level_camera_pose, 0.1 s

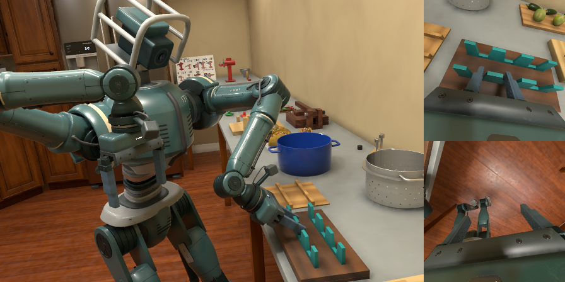R -171 285 654, -1 100 -1, -62 -1 -78, 110. L 169 491 822, 78 62 7, 9 1 -100, 45. Base. Camera 543, -3 29 96, 100 10 0
R457571414499600499438499422110 L542623456578562507509501400045 B500500500

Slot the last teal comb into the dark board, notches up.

L542623456578562507509500400057
